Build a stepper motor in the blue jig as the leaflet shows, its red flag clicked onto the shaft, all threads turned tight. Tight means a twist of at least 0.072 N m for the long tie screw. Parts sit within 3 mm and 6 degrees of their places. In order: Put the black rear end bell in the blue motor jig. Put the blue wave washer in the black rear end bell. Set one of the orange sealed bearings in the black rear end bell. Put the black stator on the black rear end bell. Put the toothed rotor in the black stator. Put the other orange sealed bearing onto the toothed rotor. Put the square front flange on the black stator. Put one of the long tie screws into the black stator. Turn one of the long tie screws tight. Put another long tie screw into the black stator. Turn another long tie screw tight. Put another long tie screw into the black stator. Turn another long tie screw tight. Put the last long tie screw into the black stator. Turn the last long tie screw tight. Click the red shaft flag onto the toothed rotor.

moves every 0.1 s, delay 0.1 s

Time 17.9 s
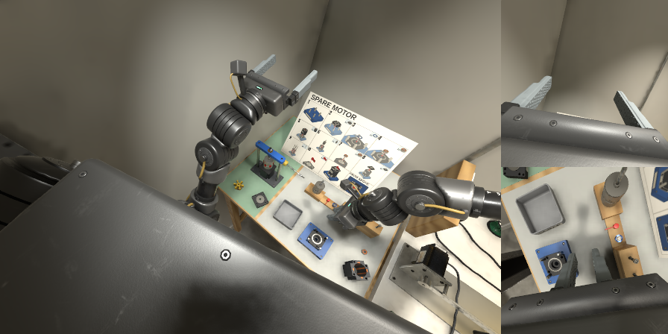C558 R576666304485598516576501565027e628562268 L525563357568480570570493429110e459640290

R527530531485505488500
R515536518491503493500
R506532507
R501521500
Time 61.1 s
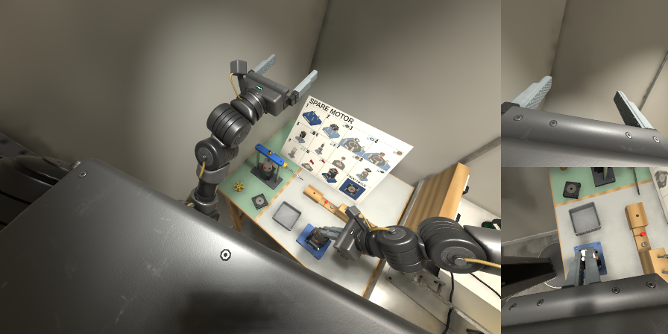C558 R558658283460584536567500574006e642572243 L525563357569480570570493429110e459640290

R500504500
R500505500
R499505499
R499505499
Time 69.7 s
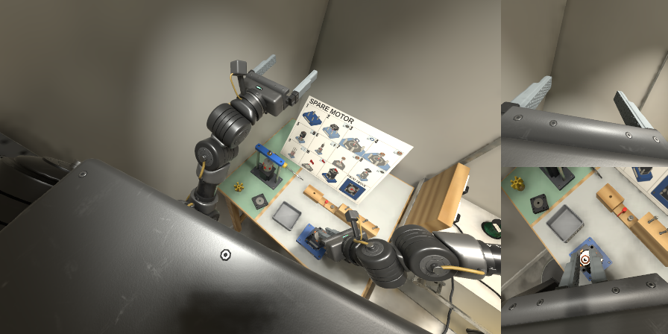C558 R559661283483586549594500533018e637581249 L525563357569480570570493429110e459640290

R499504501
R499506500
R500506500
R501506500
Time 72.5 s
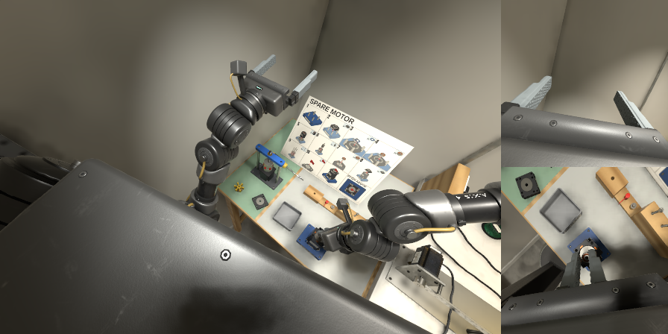C558 R559661282491596525594501533010e623565272 L525563357568480570570492429110e459640289

R503501496478500491500
R501500498486500495500
hold
hold
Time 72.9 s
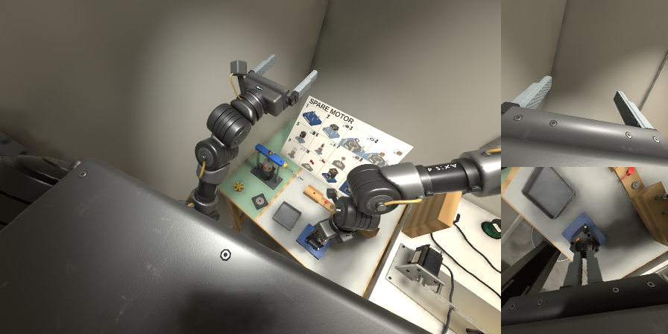C558 R559662282500600500595500532009e611558283 L525563357569480570570493429110e459640289

hold
R500500500500500500500
R500502500
R500504500
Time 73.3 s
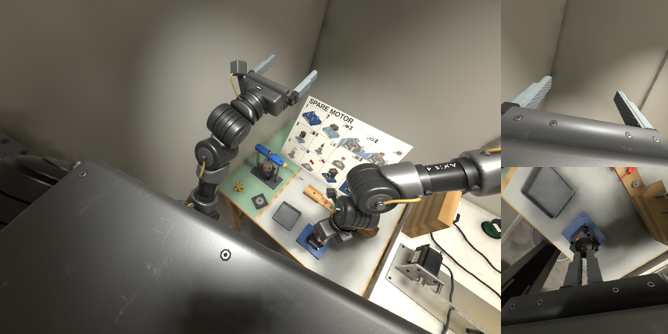C558 R559662282500600500595500532009e610558284 L525563357569480570570493429110e459640290

R500506500
R500506500
R500506500
R500509499
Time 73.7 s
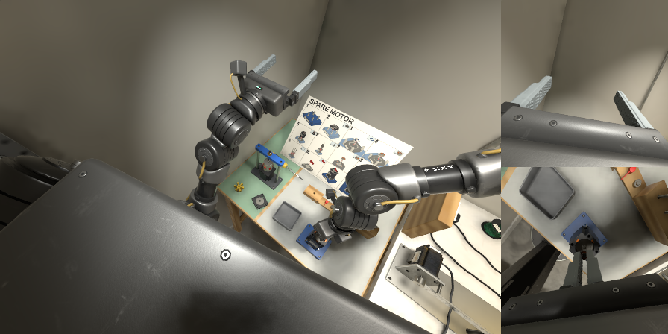C558 R559663282500600500595500532009e610560284 L525563357569479570570493429110e459640290

R501511500
R501513500
R501514500
R501515499
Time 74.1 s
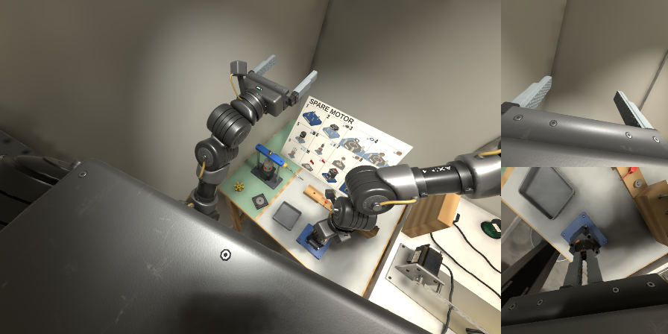C558 R560665282500600500595500533009e611561284 L525563358569479570570493429110e459640290

R501514499
R501514499
R501514500
R501515500
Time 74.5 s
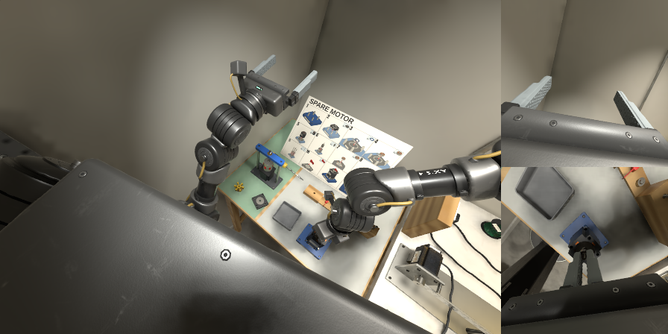C558 R560667282500600501595500533009e611563283 L525563358569479570570493429110e459640290

R501515500
R500515499
R500515499
R501515500
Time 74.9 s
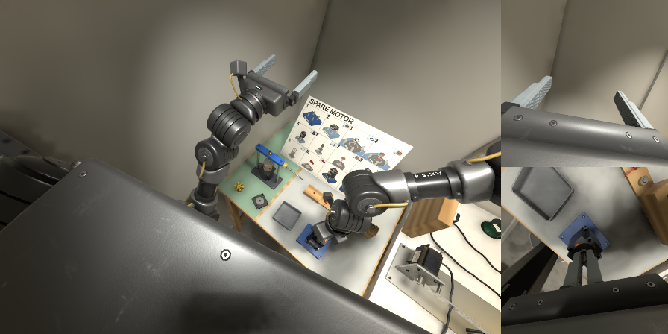C558 R559669282500600500595500532009e610565283 L525563358569479570570493429110e459640290

R501515500
R501516500
R501501501
hold
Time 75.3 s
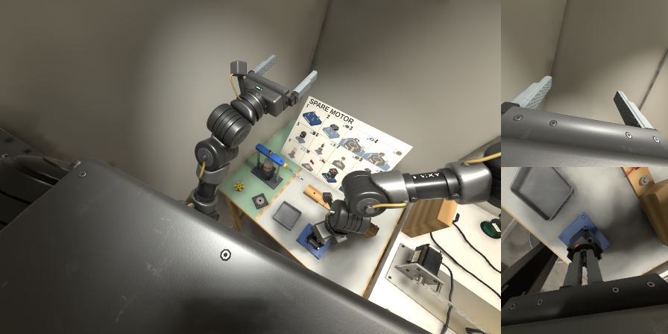C558 R560670283500600501595499533009e611566284 L525563358569479570570493429110e459640291

hold
R500501499
hold
hold
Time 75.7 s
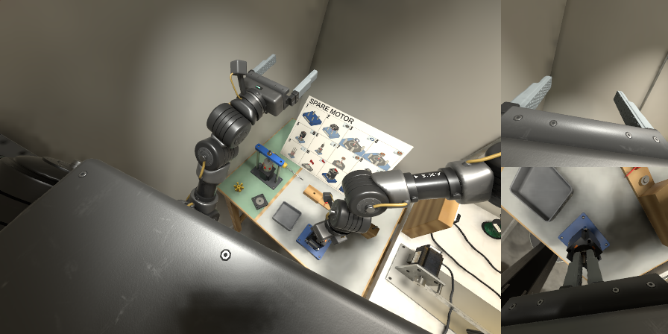C558 R559670282500600500595500532009e610566283 L525563357569479570570493429110e459640290

hold
R500487499
R498474501500499500505
R486469511504499502500
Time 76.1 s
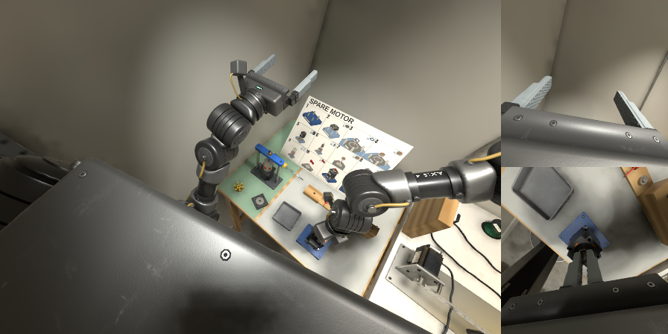C558 R559667282500600500595500533009e610565282 L525563357569480570570493429110e458640290

R472477521508499503521
R462492530511499504500
R457506536513498504521e470511515
R455516537513498505500e469522512
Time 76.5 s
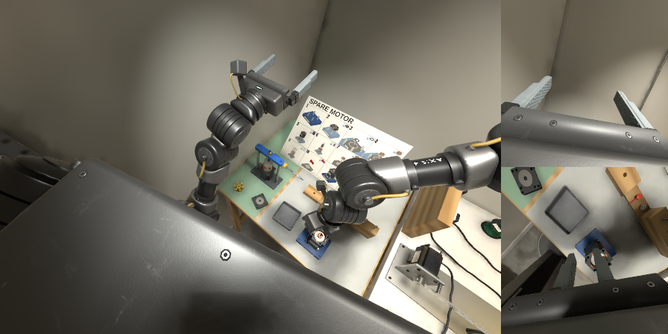C558 R546661293495599514594500534044e602561288 L525563357569480570570493429110e459640290

R454519537513498505517e470526510
R454520536513499506500e472530506
R455520536513499505510e473528505
R456521535513499505500e474530502
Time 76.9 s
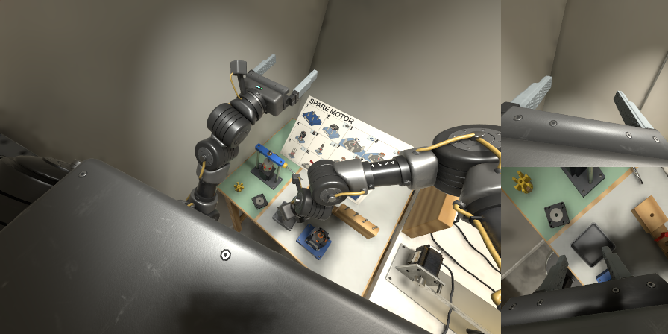C558 R528668308488595530593500536070e590571292 L525563357569480570570493429110e459640290

R456522535513498505500e474531500
R459526533513498506500
R465529529512499505500e484542489
R478529519510499504500e492539486
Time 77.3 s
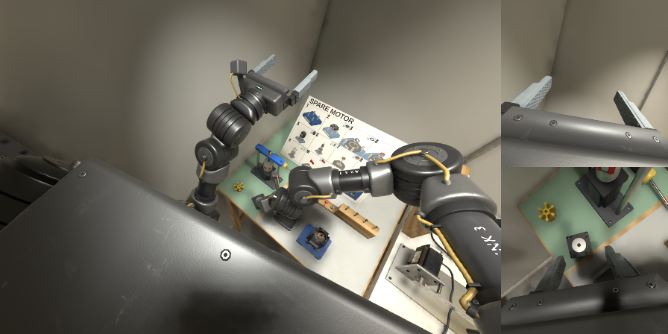C558 R512678321481587545592500538070e581584290 L525563357569480570570493429110e459640290

R489526509507499503500e498531486
R497516503e502518491
R500507500
R501501500
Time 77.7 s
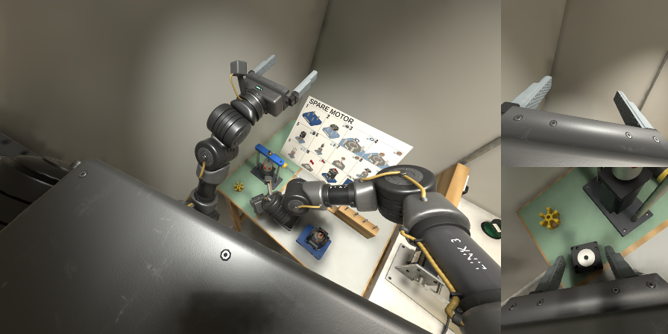C558 R508685324479584550592500539070e580593287 L525563357569480570570493429110e459640290

hold
hold
R500504500495500498500
R499507501489499495500
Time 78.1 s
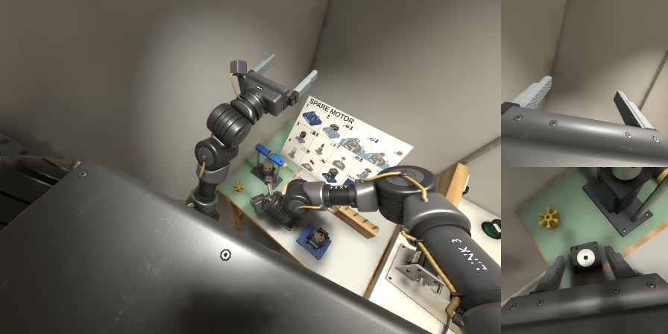C558 R509685323479584550592500539070e580593286 L525563357569480570570493429110e459640290

R498508502485499493500
R498508501485499494500
R499511500490500496500
R500514499
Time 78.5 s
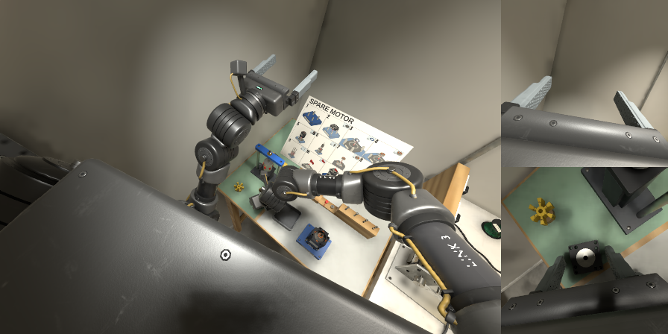C558 R508689324486594532592501540070e572592289 L525563357569480570570493429110e459640290

R501512499
R501507499500500500460
R500502500500500500460
R499500500500500500460
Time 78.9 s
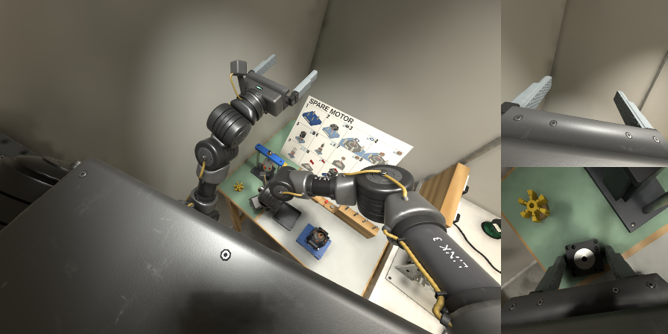C558 R508693324486594531592500540061e570594288 L525563357569480570570493429110e459640290

R499500500500500500460
R500500500500500500490
R501500500500500500490
R501499500500501500490
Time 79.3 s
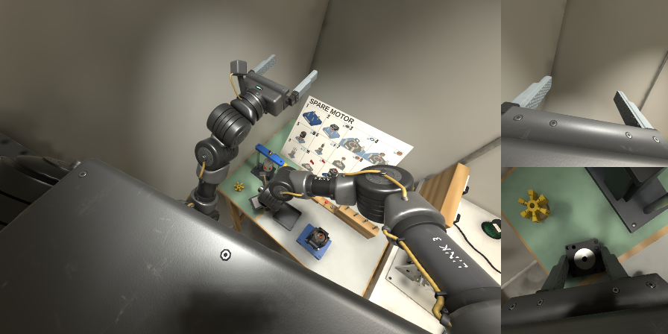C558 R508693324486594531592500540056e570594288 L525563357569480570570493429110e459640290

R501493500501505500500
R502486498501511500500
R508480494500519500500
R514477490500527500500
